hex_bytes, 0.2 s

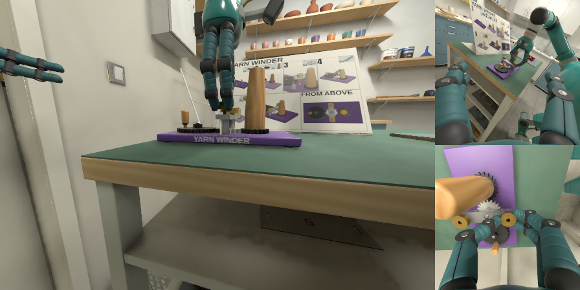R 11 -29 251, 1 100 0, -27 1 -96, 18, tips 0 -18 146, 12 17 146, -12 16 146. L -301 -113 238, 95 7 29, 30 -33 -90, 126, tips 0 75 145, 12 -74 147, -12 -74 147. Base. Camera 43, 0 18 98, 100 0 0

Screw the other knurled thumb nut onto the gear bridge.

80C7FD80180380DBD4D7F80079E81680084B81280084A812800800800800800800000800800800800800800800800800800800800
